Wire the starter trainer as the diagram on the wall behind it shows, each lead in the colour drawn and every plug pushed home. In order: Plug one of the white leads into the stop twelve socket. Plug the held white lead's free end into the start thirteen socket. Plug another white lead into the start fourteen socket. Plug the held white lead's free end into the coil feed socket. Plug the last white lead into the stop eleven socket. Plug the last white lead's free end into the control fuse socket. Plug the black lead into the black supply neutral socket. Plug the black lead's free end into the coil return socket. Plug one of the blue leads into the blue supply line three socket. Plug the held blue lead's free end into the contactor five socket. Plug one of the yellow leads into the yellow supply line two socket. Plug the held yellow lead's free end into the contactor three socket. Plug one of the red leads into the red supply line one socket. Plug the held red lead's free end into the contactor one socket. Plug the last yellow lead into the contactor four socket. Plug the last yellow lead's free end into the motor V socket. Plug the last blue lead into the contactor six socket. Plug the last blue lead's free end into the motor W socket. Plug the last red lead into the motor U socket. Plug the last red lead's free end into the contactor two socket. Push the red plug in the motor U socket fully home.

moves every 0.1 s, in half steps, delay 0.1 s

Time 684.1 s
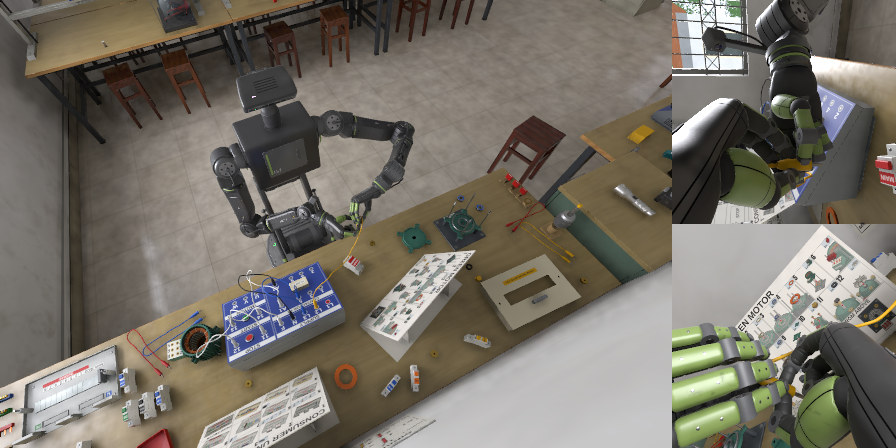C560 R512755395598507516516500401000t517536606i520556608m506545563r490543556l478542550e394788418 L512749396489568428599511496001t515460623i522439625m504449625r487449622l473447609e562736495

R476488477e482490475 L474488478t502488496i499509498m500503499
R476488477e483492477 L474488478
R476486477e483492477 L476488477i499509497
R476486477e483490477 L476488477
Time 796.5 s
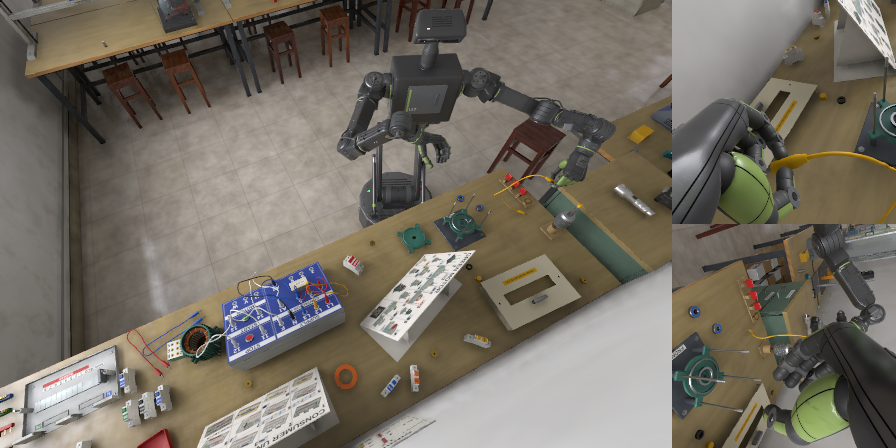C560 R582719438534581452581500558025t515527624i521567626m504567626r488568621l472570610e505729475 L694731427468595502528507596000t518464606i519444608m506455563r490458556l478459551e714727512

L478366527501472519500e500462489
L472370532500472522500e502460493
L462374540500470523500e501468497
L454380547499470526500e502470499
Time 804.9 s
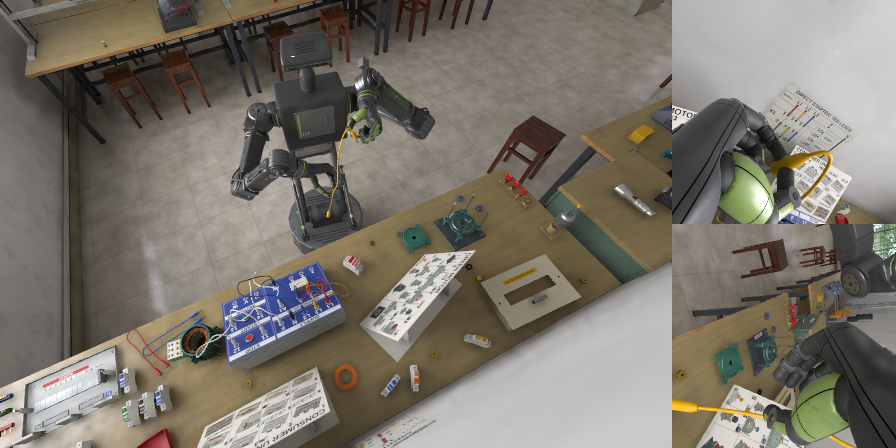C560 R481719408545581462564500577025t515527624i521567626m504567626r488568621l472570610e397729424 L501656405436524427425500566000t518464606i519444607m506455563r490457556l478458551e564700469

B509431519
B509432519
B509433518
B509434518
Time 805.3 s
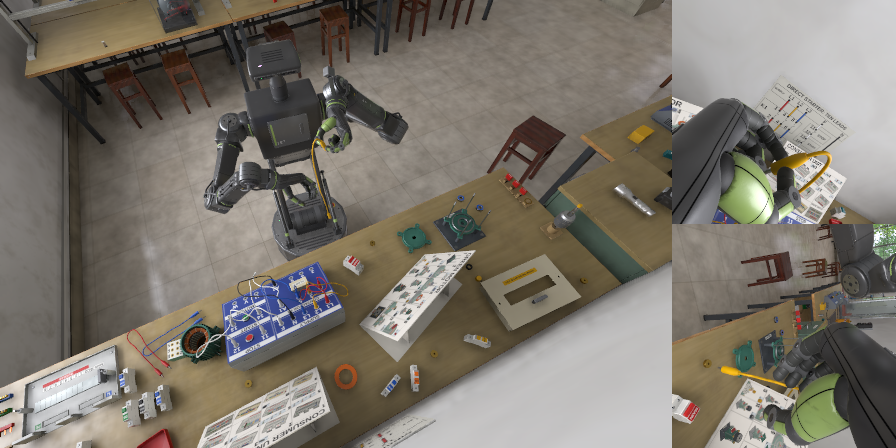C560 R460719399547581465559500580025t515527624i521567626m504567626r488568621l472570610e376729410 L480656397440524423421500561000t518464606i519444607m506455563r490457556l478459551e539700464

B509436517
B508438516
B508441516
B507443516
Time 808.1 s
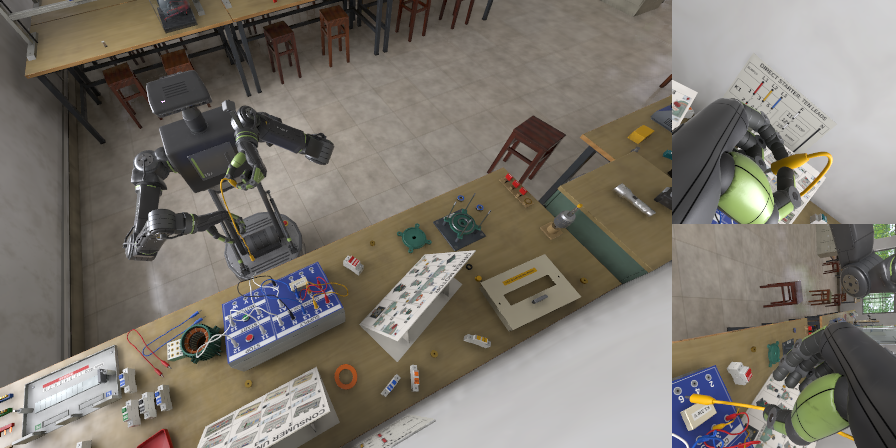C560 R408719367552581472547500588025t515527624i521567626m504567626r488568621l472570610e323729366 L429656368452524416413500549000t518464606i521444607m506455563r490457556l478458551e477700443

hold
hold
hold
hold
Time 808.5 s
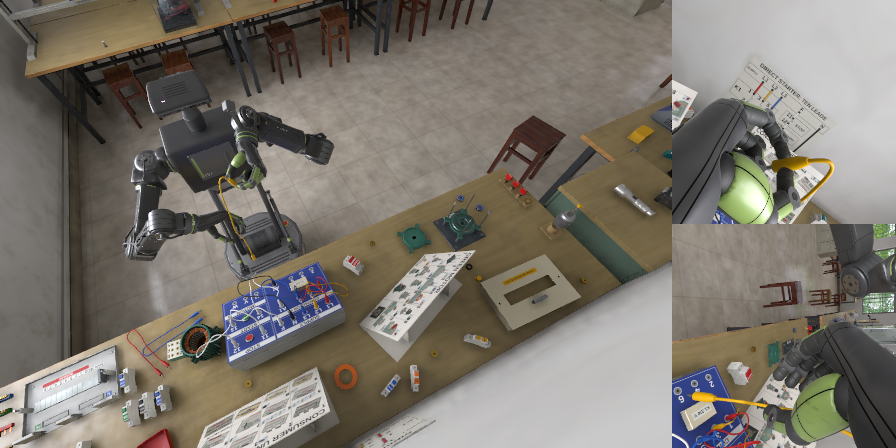C560 R408719367552581472547500588025t515527624i521567626m504567626r488568621l472570610e323729366 L429656368452524416413500549000t517464606i522444607m506455563r490457556l478458551e477700443

hold
hold
hold
hold
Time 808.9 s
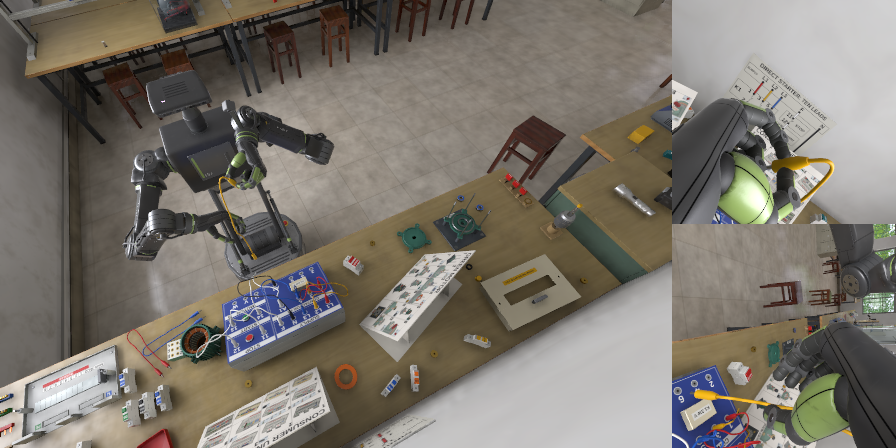C560 R408719367552581472547500588025t515527624i521567626m504567626r488568621l472570610e323729366 L429656368452524416413500549000t517464606i522444607m506455563r490457556l478458551e477700443

Lt503490496
hold
hold
hold
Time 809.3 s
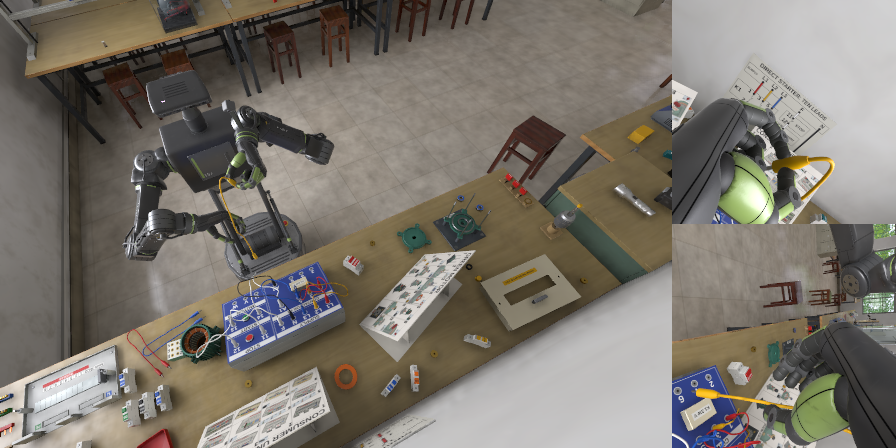C560 R408719367552581472547500588025t515527624i521567626m504567626r488568621l472570610e323729366 L429656368452524416413500549000t518464607i522444607m506455563r490457556l478458551e477700443

hold
hold
hold
hold
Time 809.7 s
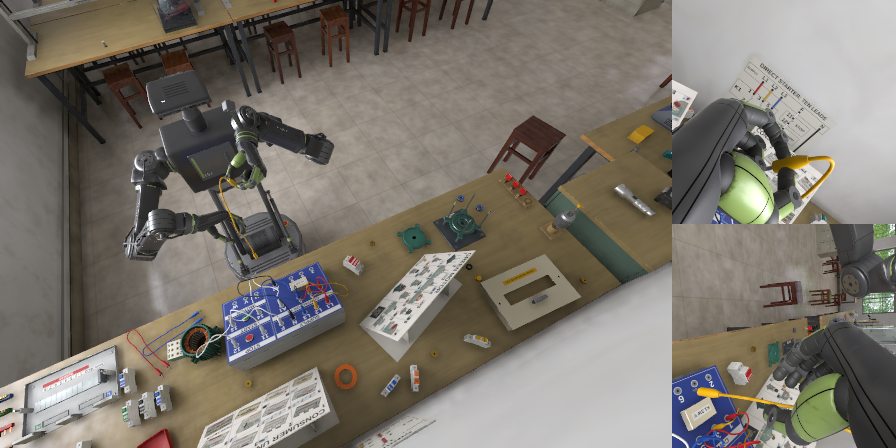C560 R408719367552581472547500588025t515527624i521567626m504567626r488568621l472570610e323729366 L429656368452524416413500549000t518464607i522444607m506455563r490457556l478459551e477700443

hold
hold
hold
hold
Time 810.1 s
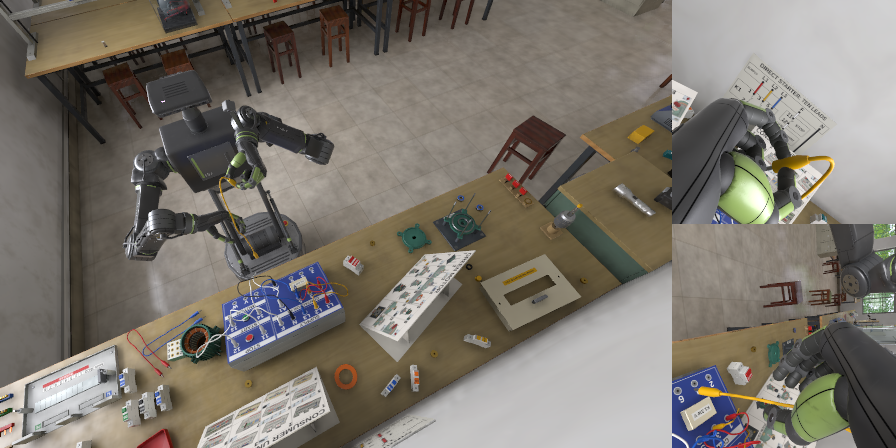C560 R408719367552581472547500588025t515527624i521567626m504567626r488568621l472570610e323729366 L429656368452524416413500549000t518464607i522444607m506455563r490457556l478458551e477700443

Lt503490495
hold
hold
hold
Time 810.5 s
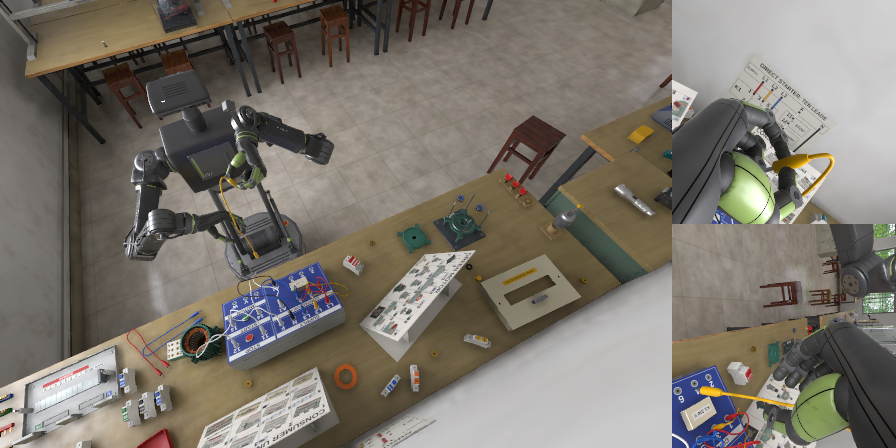C560 R408719367552581472547500588025t515527624i521567626m504567626r488568621l472570610e323729366 L429656368452524416413500549000t520465607i522444607m506455563r490457556l478458551e477700443

hold
hold
hold
hold
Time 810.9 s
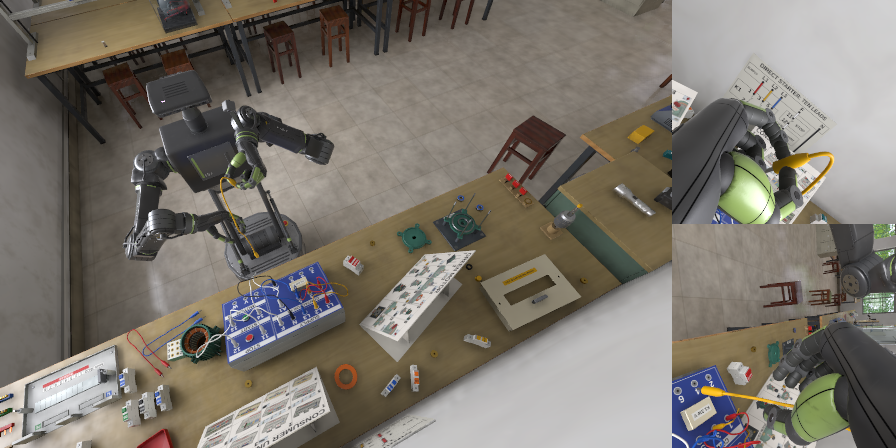C560 R408719367552581472547500588025t515527624i521567626m504567626r488568621l472570610e323729366 L429656368452524416413500549000t520465607i522444607m506455563r490457556l478458551e477700443

hold
hold
hold
R501542504498500494500
R503584503496500489500
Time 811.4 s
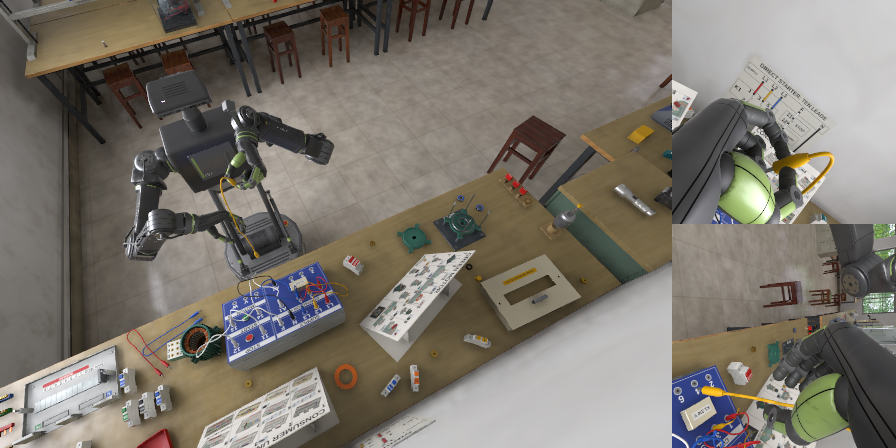C560 R408719367552580472547500588025t515527624i521567626m504567626r488568621l472570610e322732367 L429656368452524416413500549000t520465607i522444607m506455563r490457556l478458551e477700443

R504600500496500489500
R508590499496500489500
R514572497496500491500
R521552492496500495500
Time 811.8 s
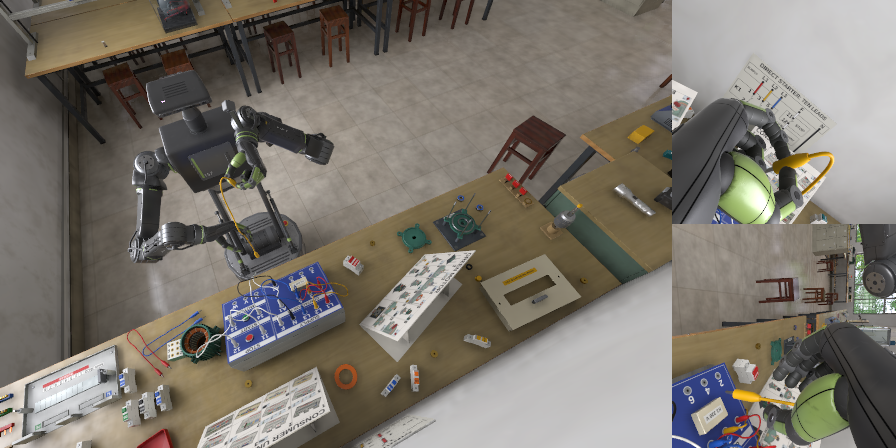C560 R410739367559575470547498588025t515527624i521567626m504567626r488568621l472570610e316747372 L429656368452524416413500549000t520465607i522444607m506455563r490457556l478459551e477700443

R527532488
R529520487499500498500
R521508492 Lt503489495
hold
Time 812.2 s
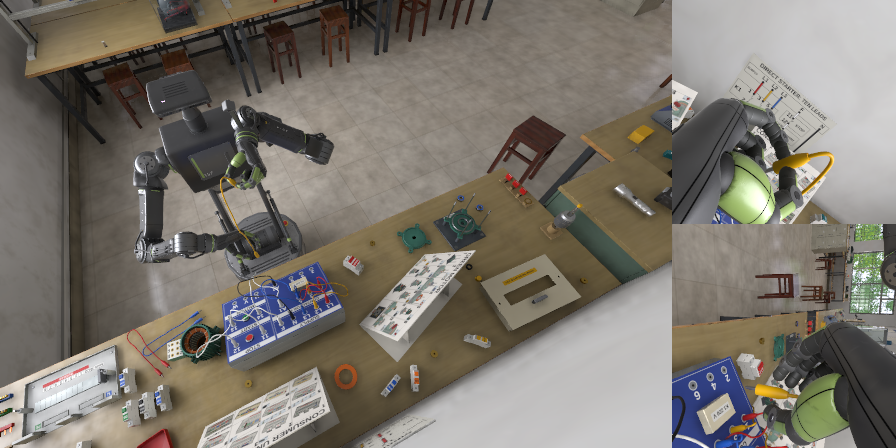C560 R416746364560574469547499588025t515527624i521567626m504567626r488568621l472570610e319750373 L429656368452524416413500549000t520465607i522444607m506455563r490457556l478459551e477700443

hold
hold
hold
hold
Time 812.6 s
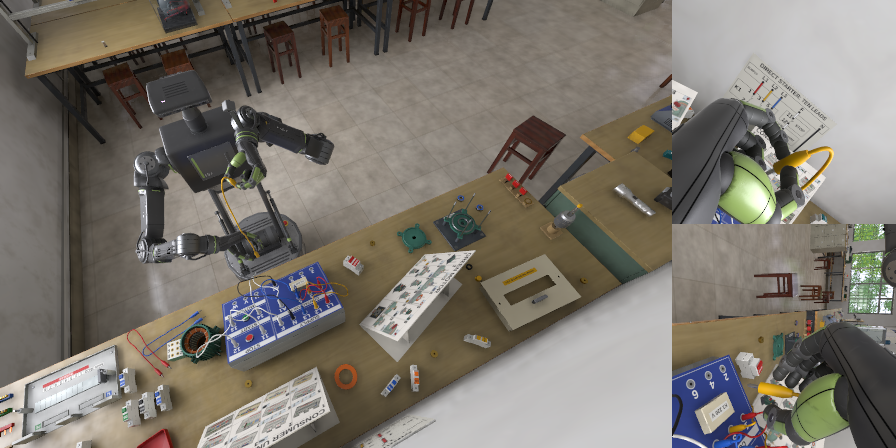C560 R416746364560574469547499588025t515527624i521567626m504567626r488568621l472570610e319750373 L429656368452524416413500549000t521465607i522444607m506455563r490457556l478459551e477700443

hold
hold
hold
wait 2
R503496503
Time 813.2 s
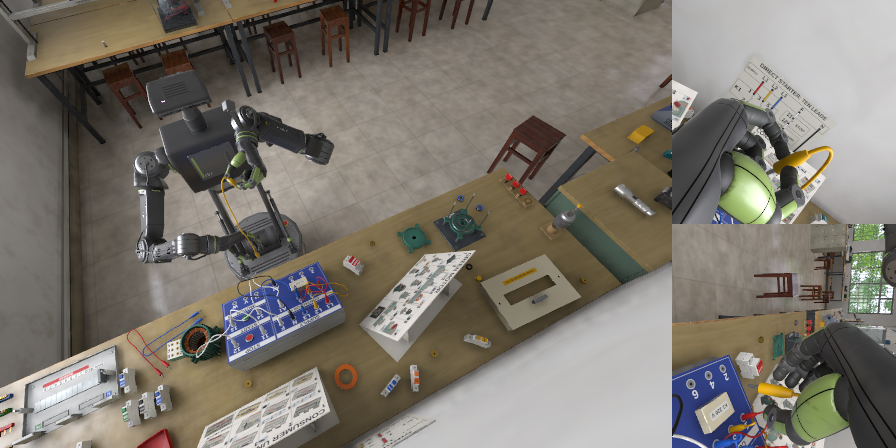C560 R416746364560574469547499588025t515527624i521567626m504567626r488568621l472570610e319750373 L429656368452524416413500549000t521465607i522444607m506455563r490457556l478459551e477700443

R508496503t500505500i500494500m500494500r500495500l501494499
hold
Rt500505500i500494500m500494499r500495500l500494500
R499498503t500504500i500494500m500494499r500495500l500496500
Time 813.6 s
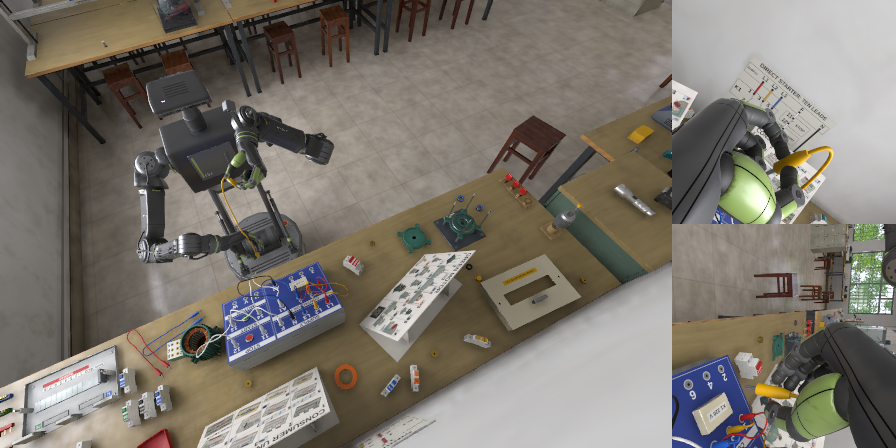C560 R417746364560574469547499588015t515532624i521561626m504562626r488563622l473564609e320749373 L429656368452524416413500549000t521465607i522444607m506455563r490457556l478458551e477700443

Rt500504500i500494500m500494500r500495500l500496500
Rt500504500i500494500r500495500l500495500
Rt501500500m500495500r500495500l500495500
Rt500499500i500499499m500494500r500495500l500495500
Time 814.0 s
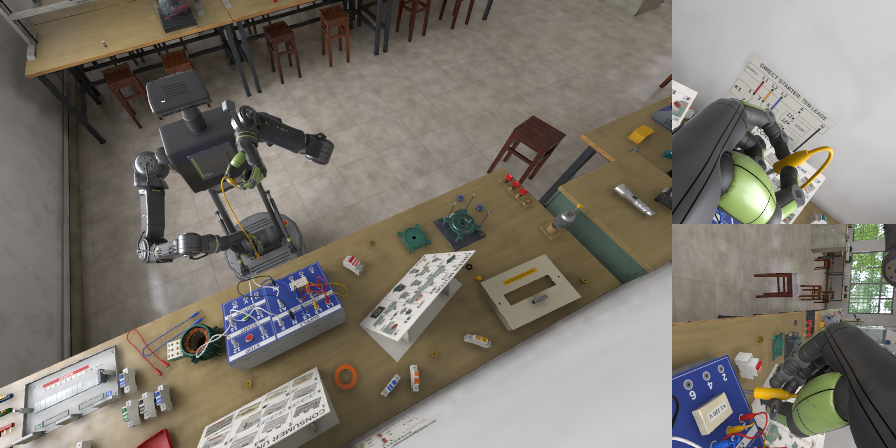C560 R417746365560574469547499588007t515534625i521556626m504556626r487557622l472558609e320749373 L429656368452524416413500549000t521465607i522444607m506455563r490457556l478459551e477700443

Rt501506498i500495498m500499499r500492500l500493500
Rt501516495i500492497m500499498
Rt502522492i499489496m500498497
Rt502516495i499491497
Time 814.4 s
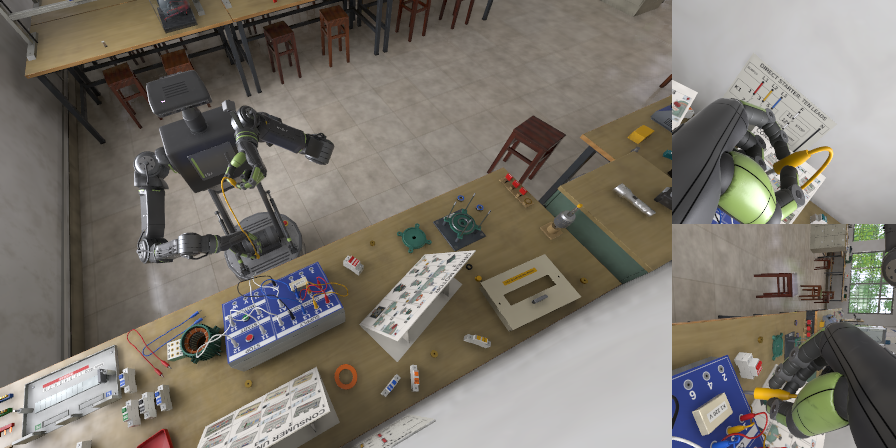C560 R417746365560574469547499588004t514536624i522556626m504555625r487549622l472552609e320749373 L429656368452524416413500549000t521465607i522444607m506455563r490457556l478459551e477700443

Ri499489496m500496498
Rt502514495
Rt502515495
Rt502515495m501495498l500499500
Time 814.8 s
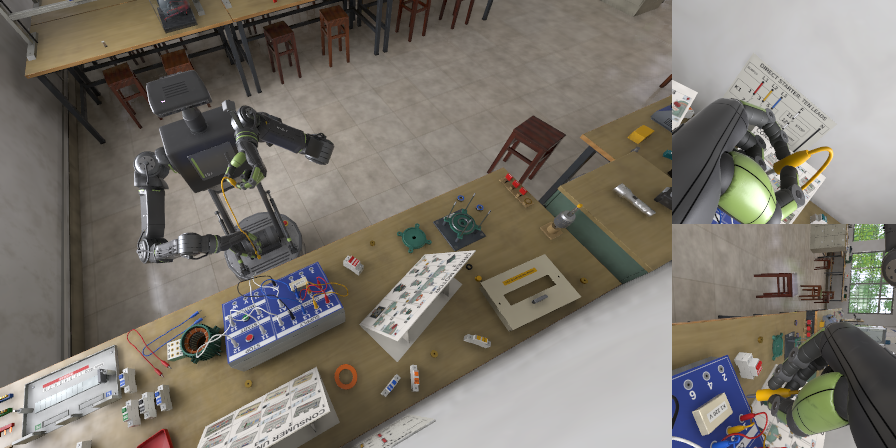C560 R417746365560574469547499588002t515538623i522555626m503555625r487549622l472551609e320749373 L429656368452524416413500549000t521465607i522444607m506455563r490457556l478459551e477700443

Ri498489496
Rt502516494
Ri498488496
hold
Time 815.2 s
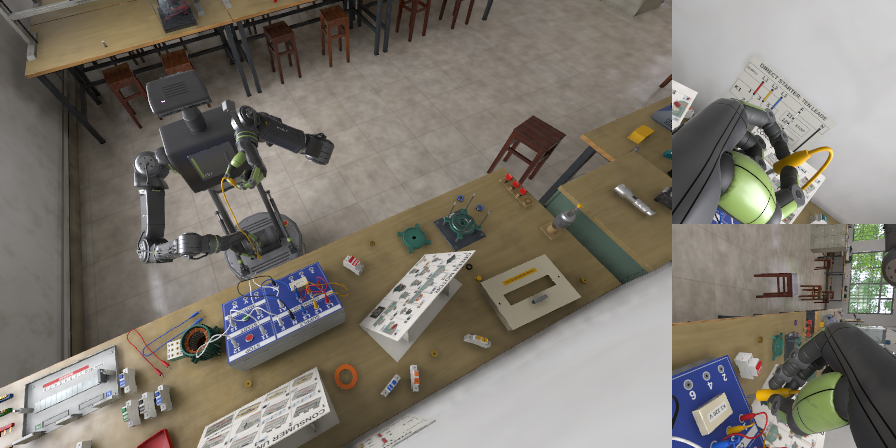C560 R417746365560574469547499588002t515538624i521555626m504555625r487549622l472550609e320749373 L429656368452524416413500549000t521465607i522444607m506455563r490457556l478458551e477700443

Rt502511496i499493497m500498499r500503500l500504501
Rt501499499i500503498m500505499r500508500l499509501
Rt500490501i500512500m500509500r500519501l500515500
Rt500488501i500511499m500510500r500515500l501515499
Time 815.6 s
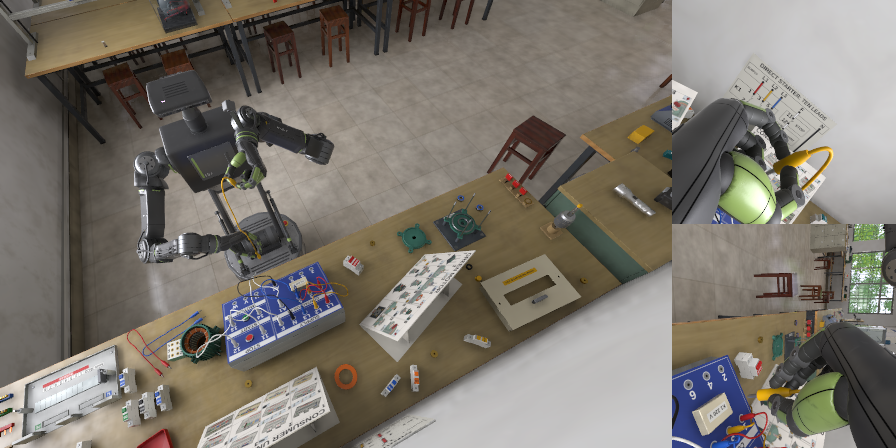C560 R417746365560574469547499588009t515536623i521559625m504560625r487557622l471559610e320749373 L429656368452524416413500549000t521465607i522444607m506455563r490457556l478458551e477700443

Ri500509500m500508500r500509500
Ri500503499m500504500r500503499 Lt501489494i499510495
Rt500499500m500501500
Ri500499500r500501500
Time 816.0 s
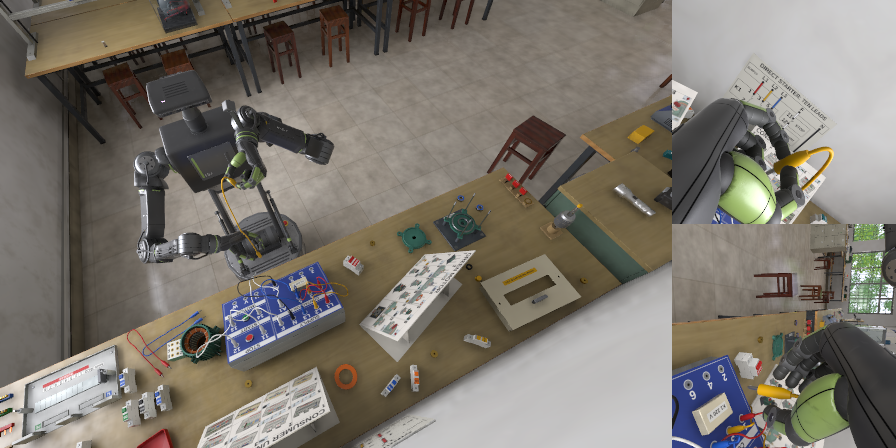C560 R417746365560574469547499588026t515526624i521567625m504567625r487567621l473569609e320749373 L429656368452524416413500549000t521465606i523444608m506455563r490457556l478458551e477700443

hold
Li497511493
hold
hold
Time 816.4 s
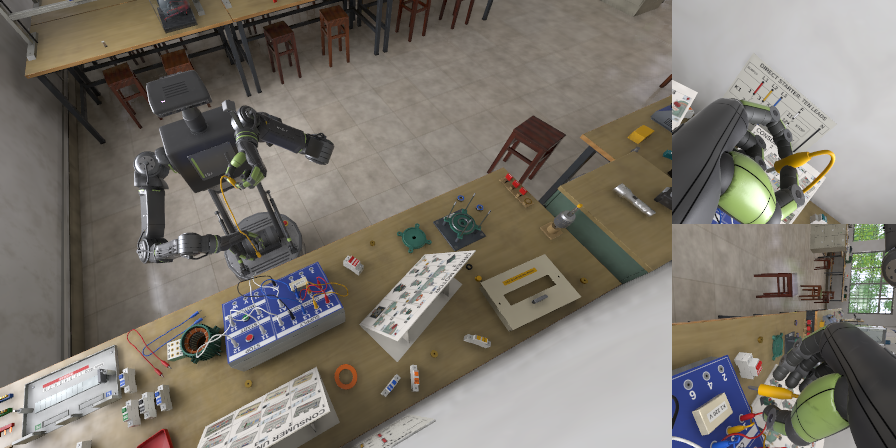C560 R417746365560574469547499588025t515527624i521566625m504567625r487568622l473569609e320749373 L429656368452524416413500549000t521465606i526445608m506455563r490457556l478458551e477700443

hold
hold
hold
hold
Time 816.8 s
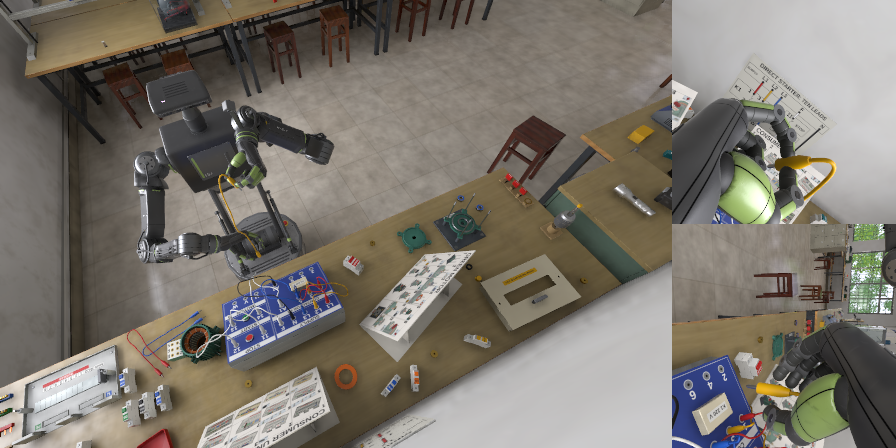C560 R417746365560574469547499588025t515527624i521566625m504567625r487567622l473569609e320749373 L429656368452524416413500549000t520465606i527445607m506455563r490457556l478459551e477700443

hold
hold
hold
hold
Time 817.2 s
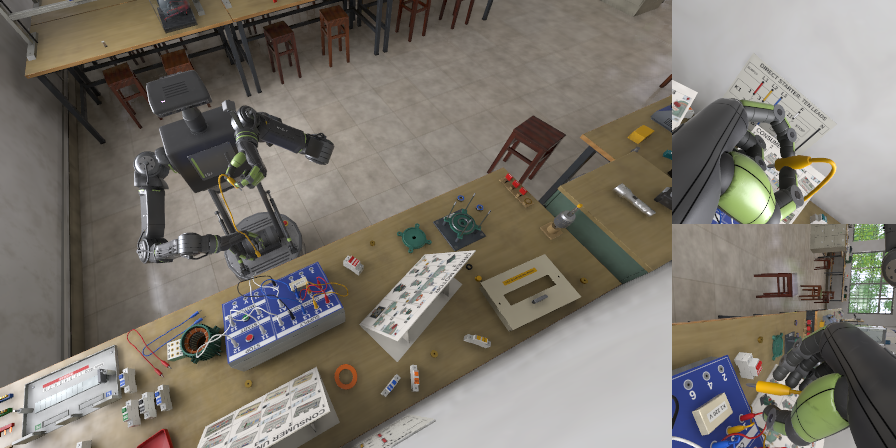C560 R417746365560574469547499588025t515527624i521566625m504567625r487567622l473569609e320749373 L429656368452524416413500549000t520465606i527445607m506455563r490457556l478458551e477700443

hold
R503498503
R507498502t500505500i500496500m500496500r500495500l500495500
R505498502
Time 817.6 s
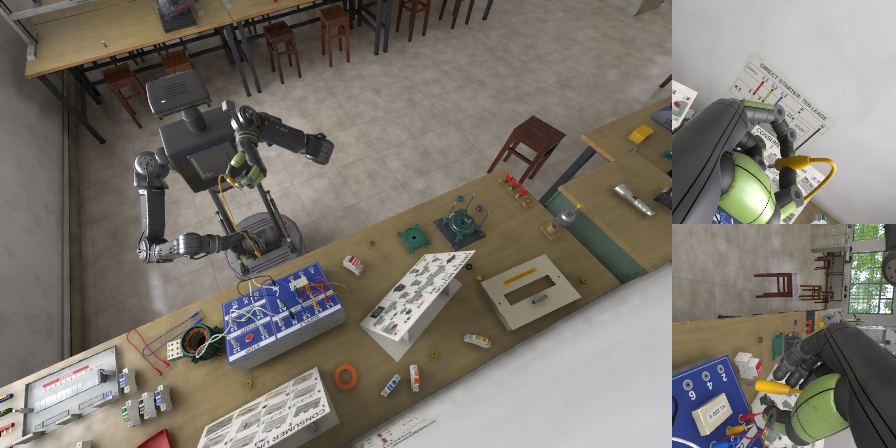C560 R418746365560574469547499588024t515527624i521566625m504566625r487567622l473568609e321749373 L429656368452524416413500549000t520465606i527445607m506455563r490457556l478458551e477700443

Ri500496500m500496500r500495500l500495500
Rt500504500i500496500m500495500r500495500l500495500
Rt500504500i500496500r500495500l500495500
Rt500504500i500496500m500495500r500495500l500495500
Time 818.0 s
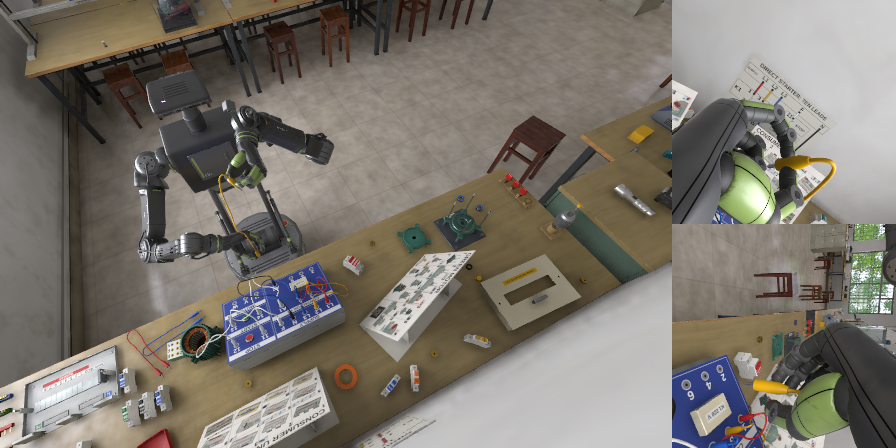C560 R418746365560574469547499588012t515533624i521560625m504560625r487560622l472561609e321749373 L429656368452524416413500549000t520465606i527445607m506455563r490457556l478458551e477700443

Rt500504500i500496500m500495500r500495500l500495500
Rt500504500i500496500m500495500r500495500l500495500
Rt500504500i500495500m500495500r500494500l500495500
Rt500499500i500501500m500495500
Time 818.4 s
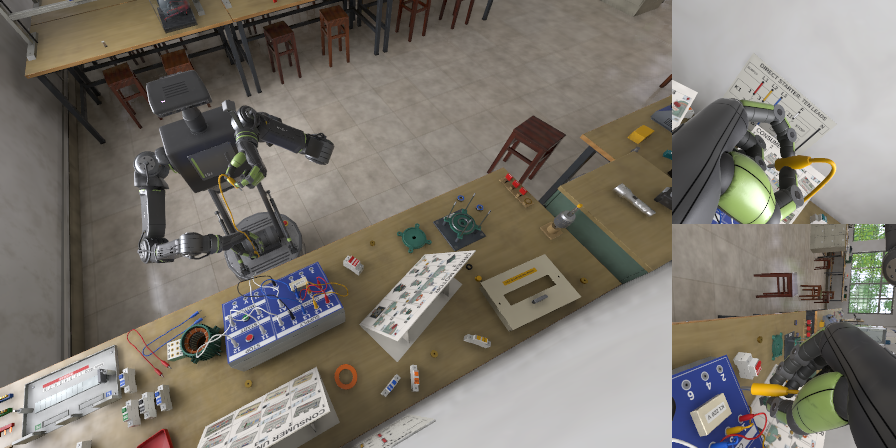C560 R418746365560574469547499588004t515536625i521557626m504554625r487553622l472555609e321749373 L429656368452524416413500549000t520465606i527445607m506455563r490457556l478458551e477700443

Rt500504499i500497499m500500499l500497500
Rt501513495i499494497m500499498
Rt502520492i499489496m501498498
Rt503521492i499488496m501496499r500499500
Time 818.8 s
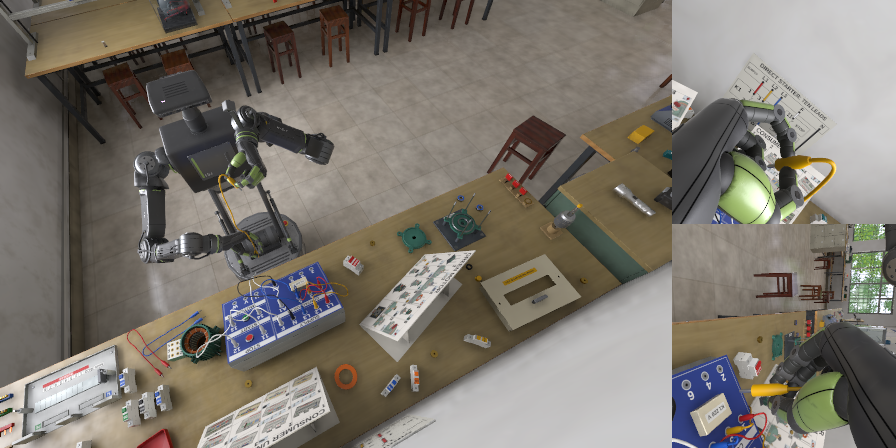C560 R418746365560574469547499588000t514541623i521557625m504552624r487551622l472552609e321749373 L429656368452524416413500549000t520465606i527445607m506455563r490457556l478459551e477700443

hold
Rt502513495m500497499
Ri500490496m500496498r500499500l500499500
Rt502513494r500501500l501500500
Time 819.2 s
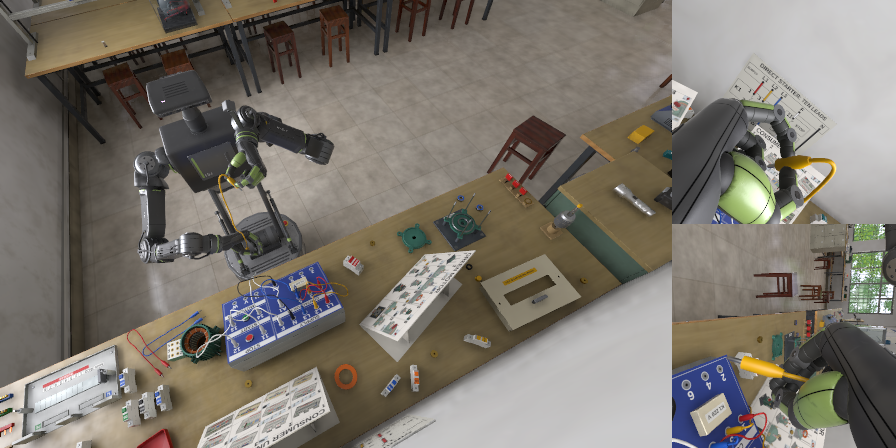C560 R418746365560574469547499588000t515546622i521554625m504552624r487550622l472552609e321749373 L429656368452524416413500549000t520465606i527445607m506455563r490457556l478459551e477700443

Rl500501500
Rt502511495
Rt501505498i499494498m500498499l500501500
Rt502507497i499493497
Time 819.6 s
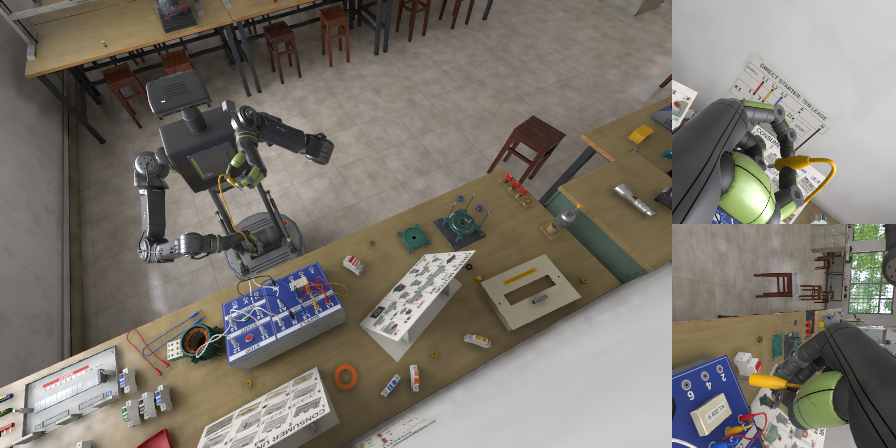C560 R418746365560574469547499588000t515546622i522554625m504552624r487551622l472553609e321749373 L429656368452524416413500549000t520465606i527445607m506455563r490457556l478459551e477700443

Rt502509496i499492497m500497499
Rt502512495i499491497
Rt502509496i499493497m500498499r500502500l500501500
Rt501498500i499501499m500505500r500508500l499507501
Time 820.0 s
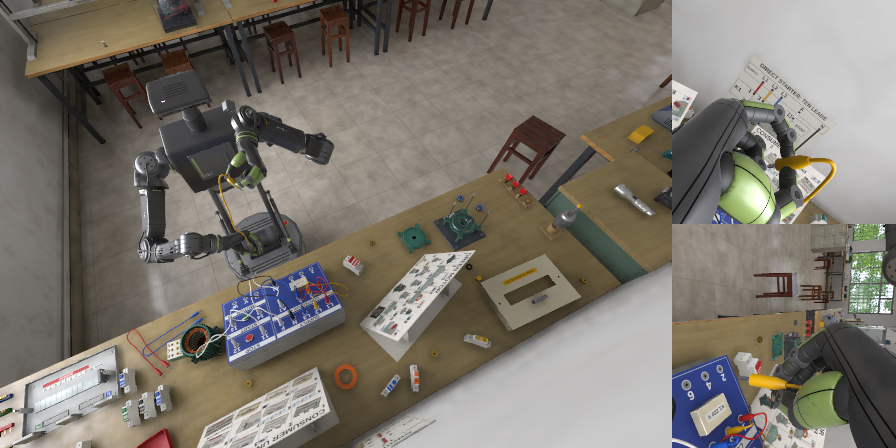C560 R418746365560574469547499588000t515546622i522553625m504551624r487551622l472553609e321749373 L429656368452524416413500549000t520465606i527445607m506455563r490457556l478459551e477700443

Rt500485502i500510500m500512501r500510500l499510500
Rt500481503i500513501m500510501r500513500l500511500
Ri500511501m500511501l499510500
Rt500492501r500506500l501507500
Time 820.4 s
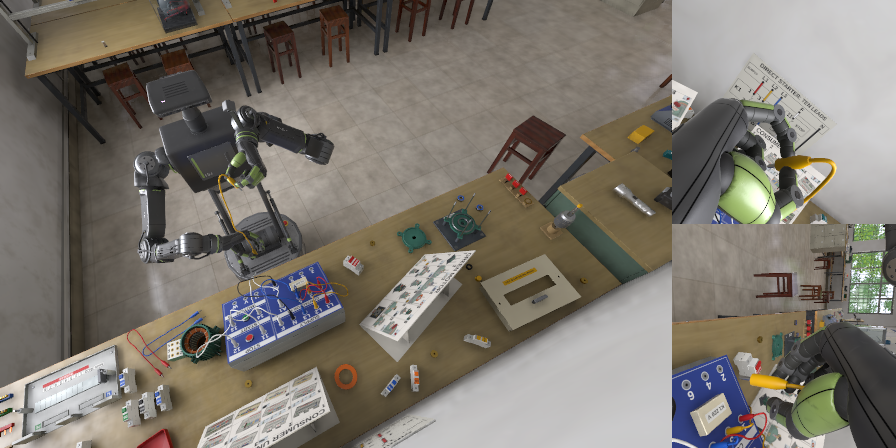C560 R418746365560574469547499588020t515529624i521565626m504563625r487565622l472565609e321749373 L429656368452524416413500549000t520465606i527445607m506455563r490457556l478458551e477700443

Rm500504500
hold
hold
hold
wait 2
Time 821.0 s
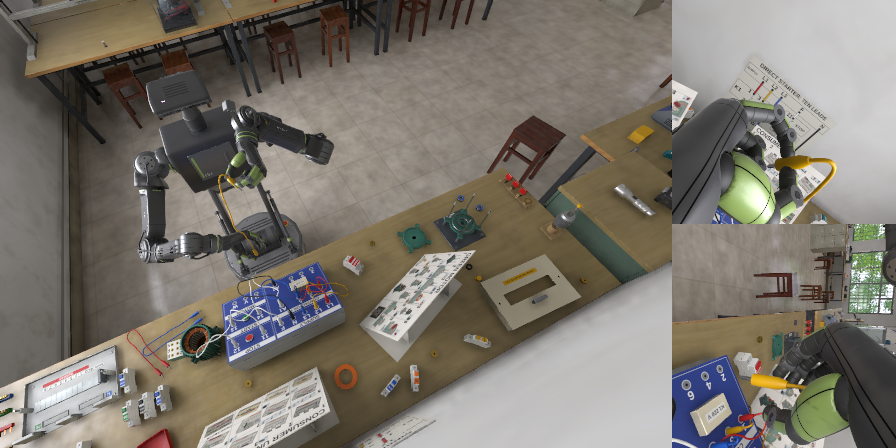C560 R418746365560574469547499588025t515527625i521567626m504567625r487567622l473569609e321749373 L429656368452524416413500549000t520465606i527445607m506455563r490457556l478458551e477700443

hold
R492498507
R485498512
R483498513
R485500512
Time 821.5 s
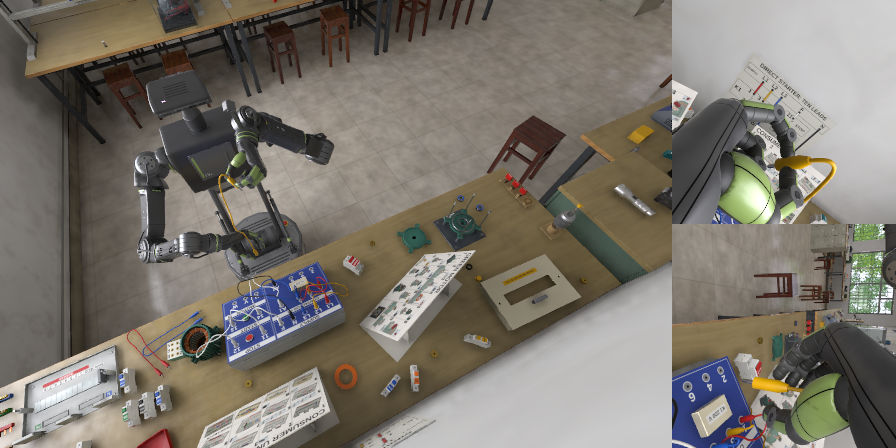C560 R416746366560574469547499588025t515527625i521567626m504567625r487567622l473569609e319750373 L429656368452524416413500549000t520465606i527445607m506455563r490457556l478458551e477700443

R490500508
hold
hold
hold
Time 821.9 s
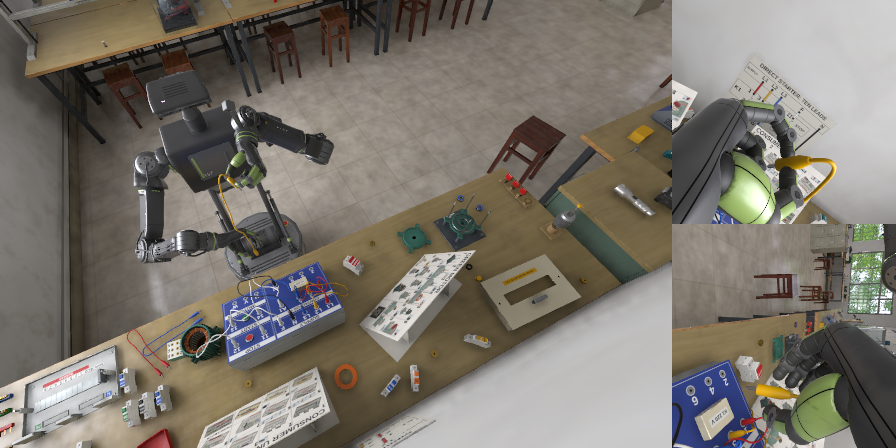C560 R415746367560574469547499588025t515527625i521567626m504567625r487567622l473569609e318750373 L429656368452524416413500549000t520465606i527445607m506455563r490457556l478458551e477700443

R499498503
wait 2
R501498502
R503498501t500507500i500495500m500495500r500495500l500495500
hold
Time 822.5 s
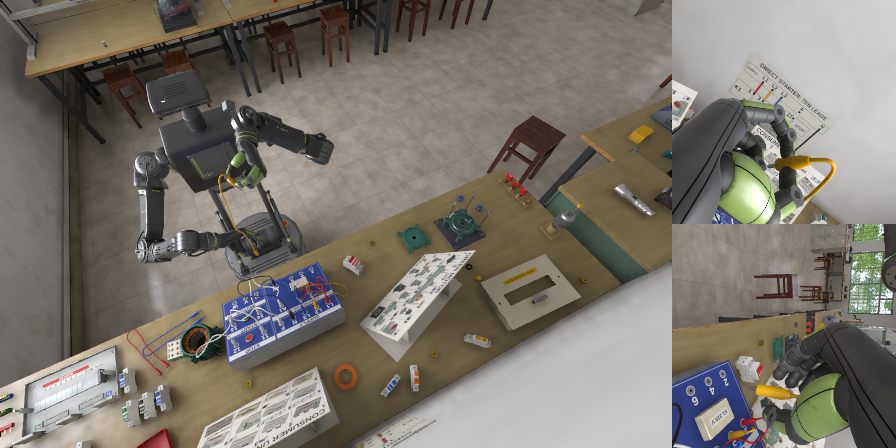C560 R415746367560574469547499588023t515528625i521566626m504566625r487566622l473568609e318750373 L429656368452524416413500549000t520465606i527445607m506455563r490457556l478458551e477700443

Ri500494500m500495500r500494500l500495500
Rt500505500i500494500m500495500r500494500l500494500
Rt500505500i500494500m500495500r500494500l500494500
Rt500505500i500494500m500495500r500494500l500494500
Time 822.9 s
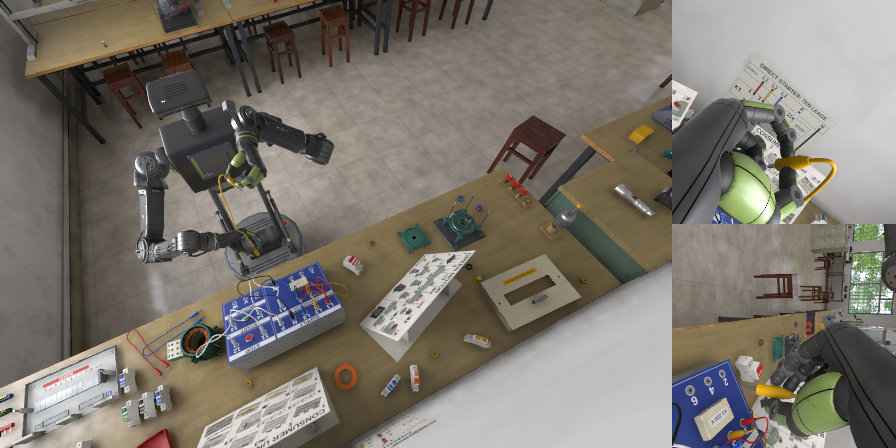C560 R415746367560574469547499588008t515535625i521559626m504559625r487558622l472560610e318750373 L429656368452524416413500549000t520465606i527445607m506455563r490457556l478458551e477700443

Rt500505500i500494500m500495500r500494500l500494500
Rt500502499i500498499m500499500r500495500l500494500
Rt501511496i499494497m500498498
Rt502519492i499491496m500496497
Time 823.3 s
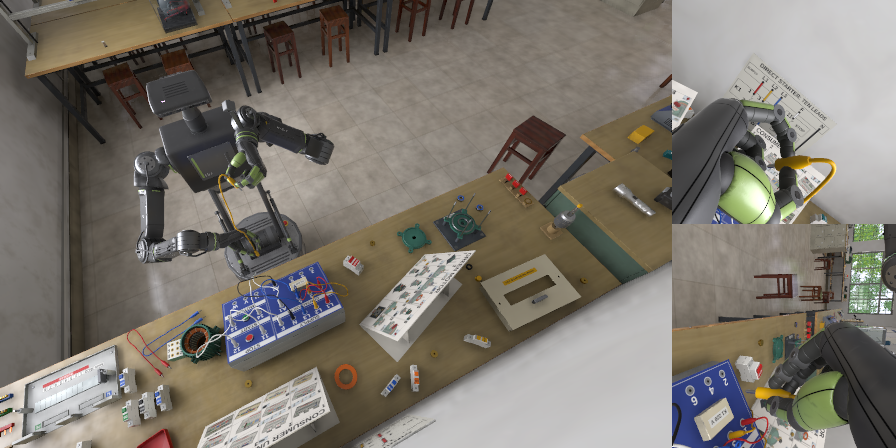C560 R415746367560574469547499588006t515536625i521556626m504557626r487552622l472554610e318750373 L429656368452524416413500549000t520465606i527445607m506455563r490457556l478459551e477700443

Rt502523490i499488495m500494497
Rt502521491
hold
hold
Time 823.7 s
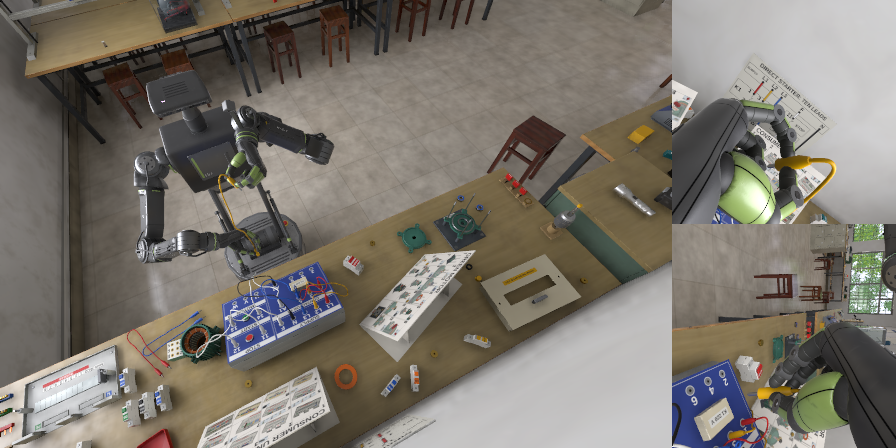C560 R415746367560574469547499588002t515540623i522557626m503558625r487551622l472553610e318750373 L429656368452524416413500549000t520465606i527445607m506455563r490457556l478459551e477700443

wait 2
Rt503518493i498488496m501494498l500501500
Rt502509496i499495497m501499498r500505500l500506500
Rt501495500i499504499m500505499r500511500l500512500
Rt500487501i500510500m500508500r500516500l500514500
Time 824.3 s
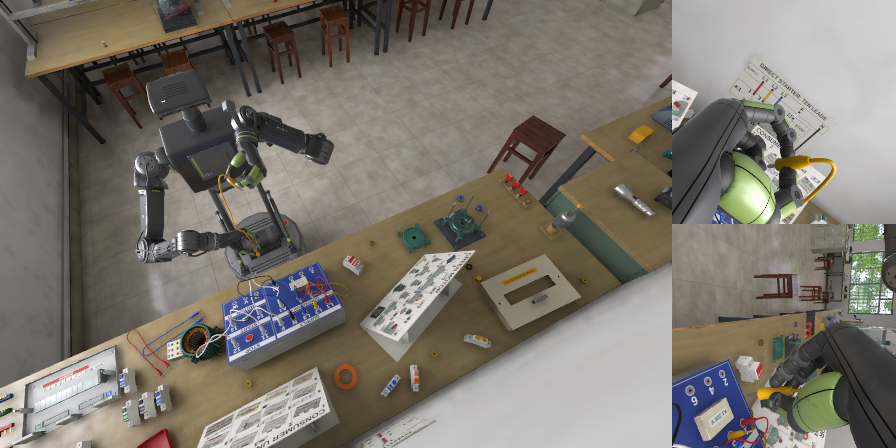C560 R415746367560574469547499588003t515540623i521558626m504559625r487554622l472556609e318750373 L429656368452524416413500549000t520465606i527445607m506455563r490457556l478459551e477700443

Rt500486501i500509500m500508500r500511500
Rl500506500
Rt500496500i500502500m500502500
hold
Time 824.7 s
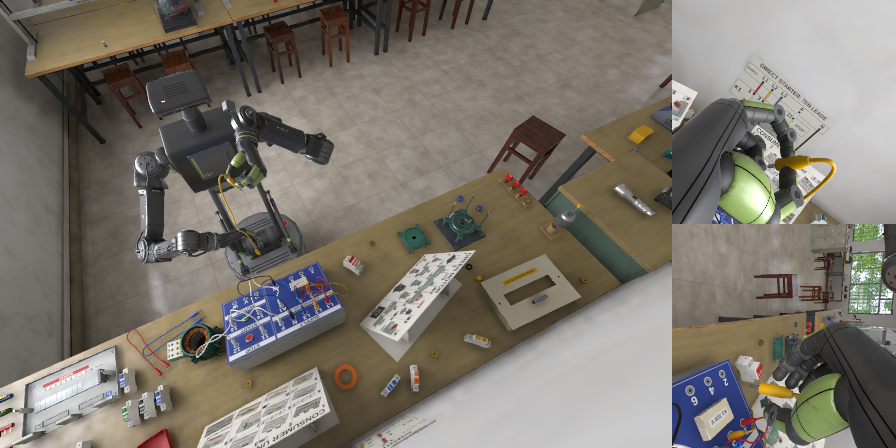C560 R415746367560574469547499588026t515526624i521567625m504567625r487567622l472569610e318750373 L429656368452524416413500549000t520465606i527445607m506455563r490457556l478459551e477700443

hold
Rt500501500
hold
hold
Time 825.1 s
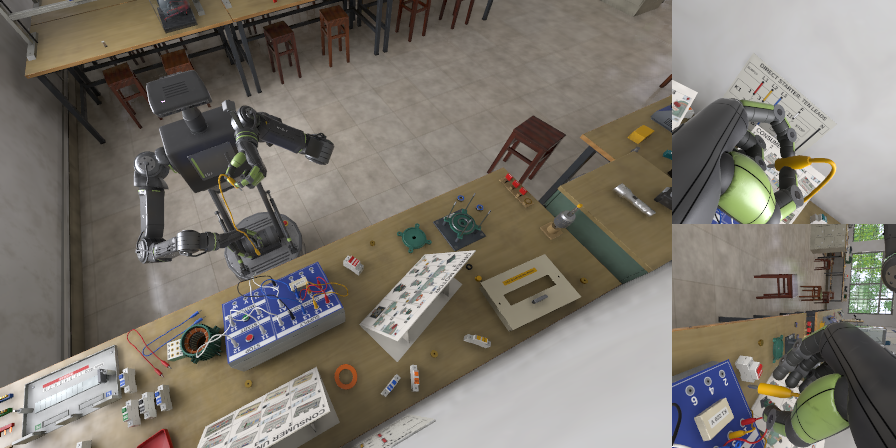C560 R415746367560574469547499588026t515526624i521567626m504567625r487567622l472569610e318750373 L429656368452524416413500549000t520465606i527445607m506455563r490457556l478458551e477700443

hold
hold
hold
hold
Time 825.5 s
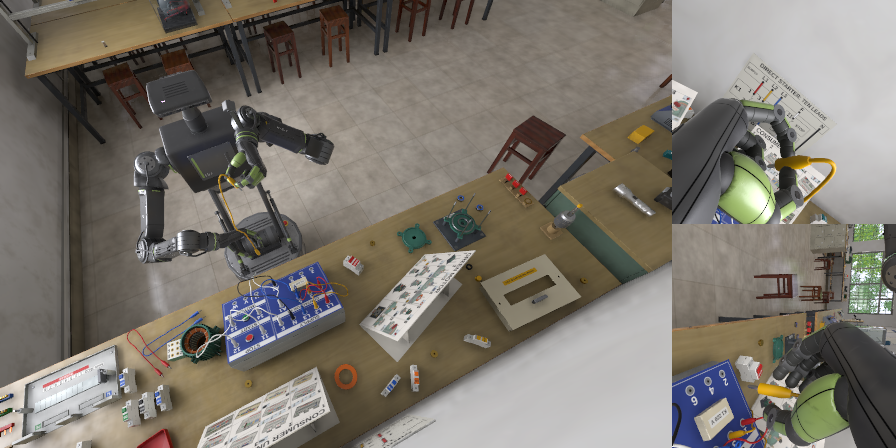C560 R415746367560574469547499588025t515527624i521567626m504567625r487567622l472569610e318750373 L429656368452524416413500549000t520465606i527445607m506455563r490457556l478458551e477700443

hold
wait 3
R505498502
R510498503
R508498503
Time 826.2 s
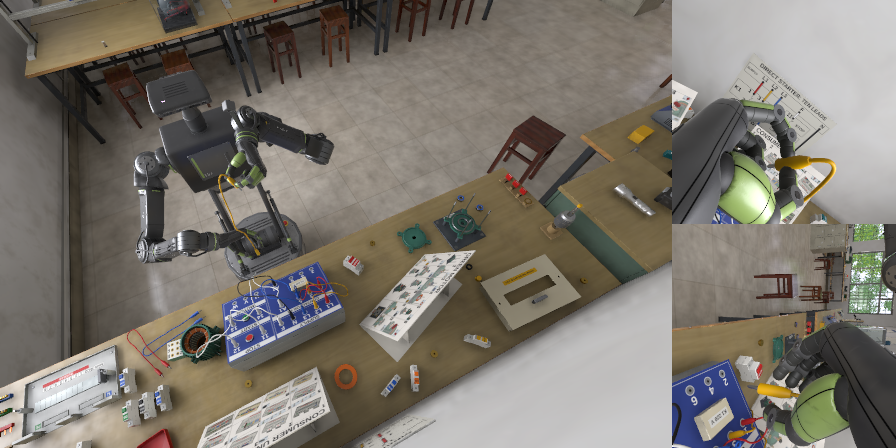C560 R416746367560574469547499588025t515527624i521567626m504567625r487567622l472569610e319750373 L429656368452524416413500549000t520465606i527445607m506455563r490457556l478458551e477700443

hold
R499498503
hold
hold
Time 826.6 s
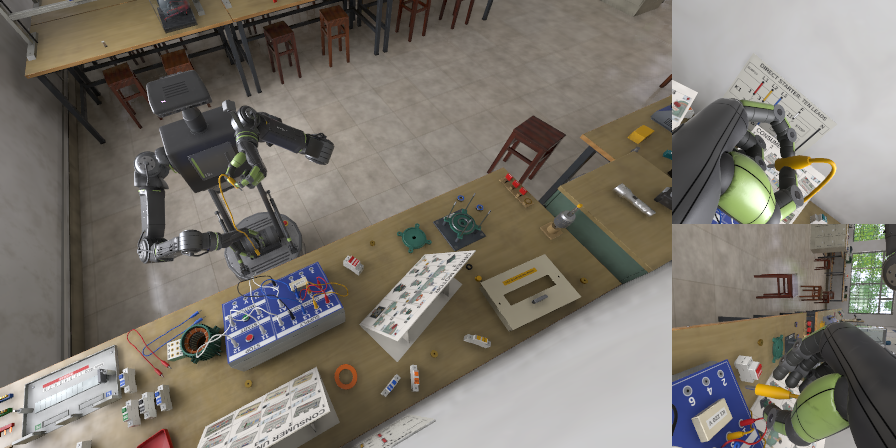C560 R417746367560574469547499588025t515527624i521567626m504567625r487567622l472569610e320750373 L429656368452524416413500549000t520465606i527445607m506455563r490457556l478458551e477700443

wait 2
Rt500504500i500494500m500495500r500494500l500494500
hold
Ri500494500m500495500r500494500l500494500
Rt500503500i500494500m500495500r500494500l501494500
